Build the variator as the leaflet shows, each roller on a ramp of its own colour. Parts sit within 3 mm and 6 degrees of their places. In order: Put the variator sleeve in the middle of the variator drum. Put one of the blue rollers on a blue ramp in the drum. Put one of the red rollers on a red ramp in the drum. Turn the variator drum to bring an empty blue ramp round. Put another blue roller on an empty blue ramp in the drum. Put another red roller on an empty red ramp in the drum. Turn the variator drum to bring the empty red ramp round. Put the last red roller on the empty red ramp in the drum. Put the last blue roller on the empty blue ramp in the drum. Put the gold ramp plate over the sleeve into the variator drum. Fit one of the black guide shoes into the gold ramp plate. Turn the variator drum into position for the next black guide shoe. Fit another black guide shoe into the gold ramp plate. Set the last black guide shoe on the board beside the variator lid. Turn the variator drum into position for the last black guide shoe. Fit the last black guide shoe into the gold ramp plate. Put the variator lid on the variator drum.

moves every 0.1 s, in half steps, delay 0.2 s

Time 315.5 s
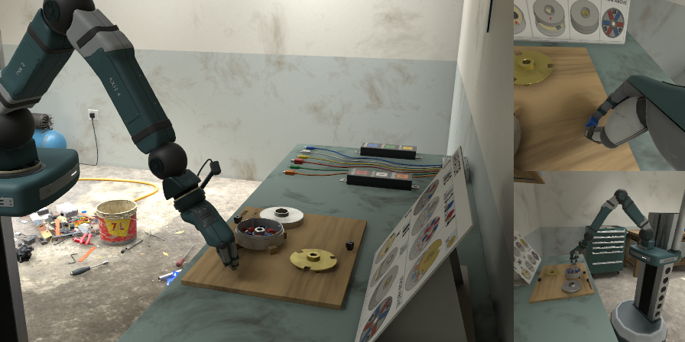C517 R483626508529589535543520412006t515532624i516560625m507544567e403505539

R497512498514524497500
R498514499507510500500t500504499i500496499
Rt500501500i500499500
R500502500500500500500t500499500i500501500
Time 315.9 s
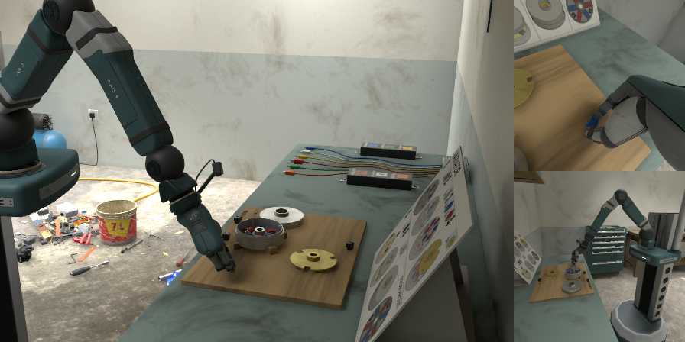C517 R482627508541583539523531408006t515532624i516560625m507544567e403506539

Rt500497500i500503500
Rt500496500i500504500
hold
Rt500499500i499503500m500500502
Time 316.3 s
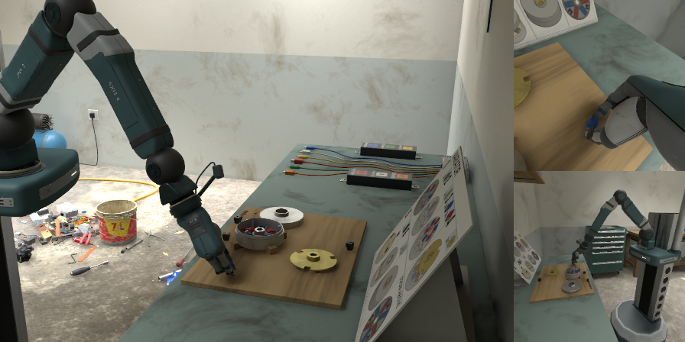C517 R482628508541582539522532408008t515530624i515562626m507544567e404507539

hold
hold
Ri500502500m500500502
hold
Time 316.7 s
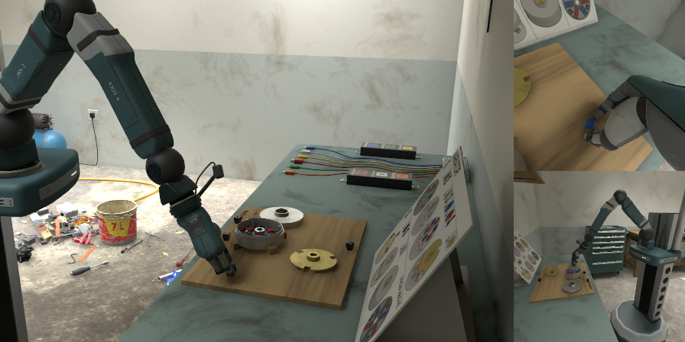C517 R482628508541583539522532408012t515528624i515565625m507544569e404506539

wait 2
R500488500498498499500
R502476501495492501500t500501500i500500499m499500504
R503476502484472504500t501505499i501495499m499500503
R505482503471454508500i501494499m500500499
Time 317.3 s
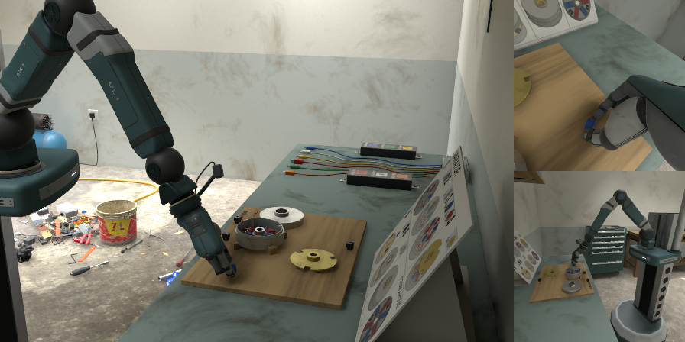C517 R483626508541583539524531408013t515528624i515566625m507544570e403505539

R507488504466446510500t500501500i500501500m500500502
R507490504463442508500t500503500i500499500m500500499
R506492506462442509500t499499500i499501500m500500503
R505494508462444509500t500503499i500496499m500500499
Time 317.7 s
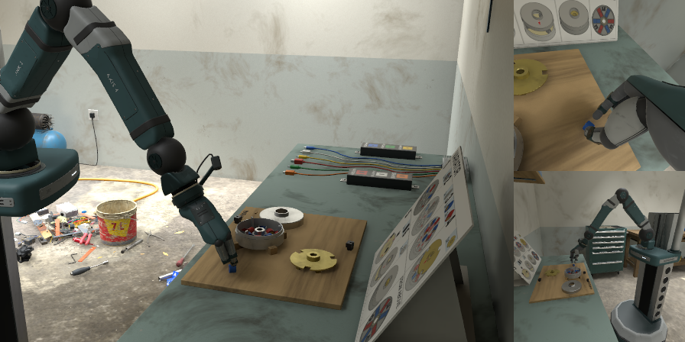C517 R483623508523592531553515416007t516531624i516563625m506543572e402504541

R506494509462444509500t499497501i499501501m500500502
R505494510459444510500t500497501
R504494509459444510500
R504496509459444510500
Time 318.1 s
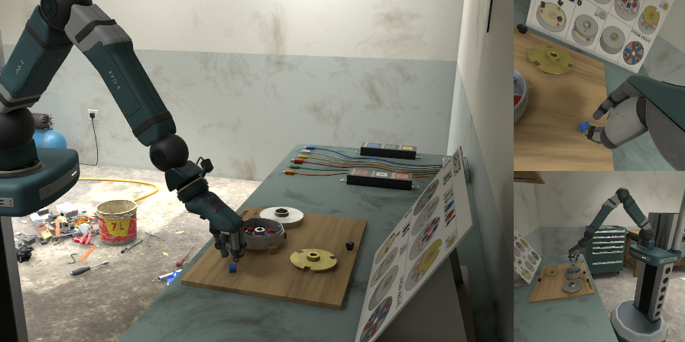C517 R483622509508599509583498444007t515531624i515563625m506543573e402503542

R503496511456446511500
R501496510456446511500
R501498510457448509500
R499500509460452508500
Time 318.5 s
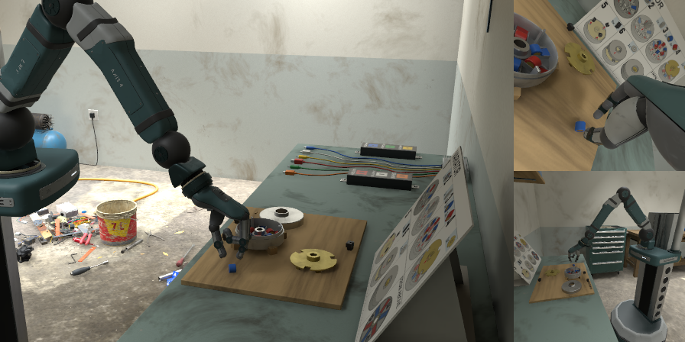C517 R484621509503598482597493478010t515529624i515564626m506543574e401503544

R499500509468464506500
R500498504479476504500
R499500502489488503500
hold
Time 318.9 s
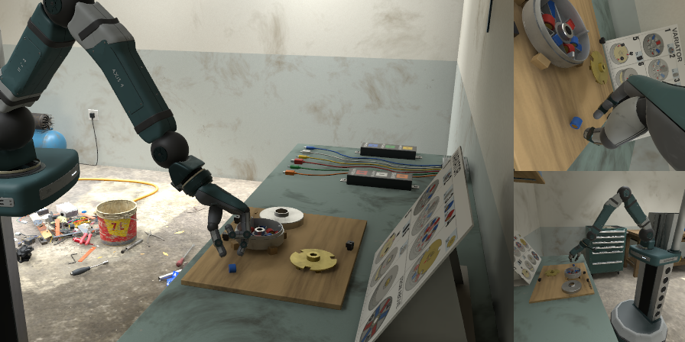C517 R484620510508589455599499516010t515529624i515564626m506543574e401502546

hold
hold
R500508500
R502516501
R502526501502500501500
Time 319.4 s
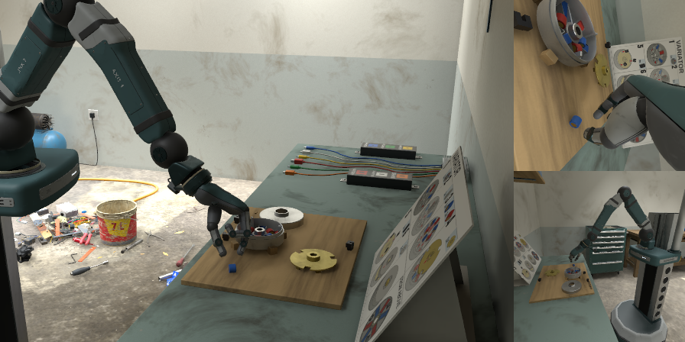C517 R484620510509587452598500519010t515529624i515564626m506543574e402502546

R500532500
R500528500
R500520500
R500510500
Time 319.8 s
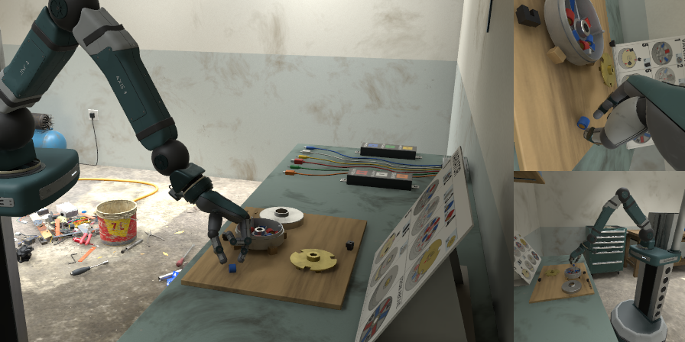C517 R484626510509588453598500519010t515529624i515564626m506543574e406506544

hold
hold
Rt500506500i501494500
hold
